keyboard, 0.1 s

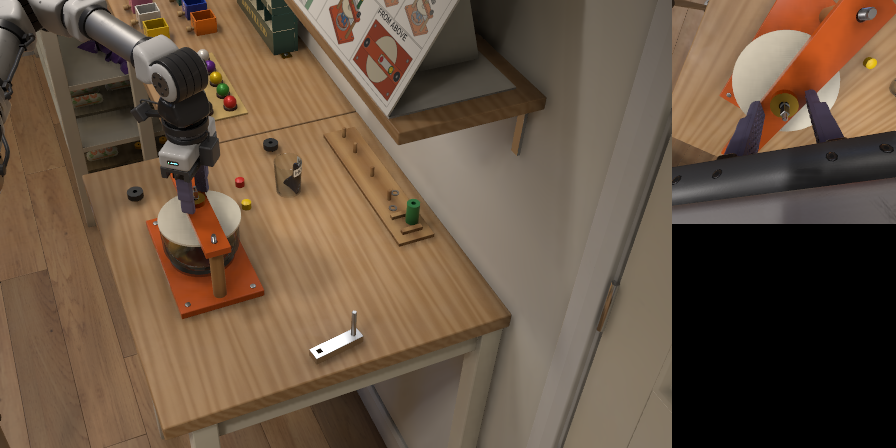R -212 882 1041, 0 100 0, 27 0 96, 46. Base. Camera 1028, 1 67 74, 100 -2 0

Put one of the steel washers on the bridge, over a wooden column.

> r13
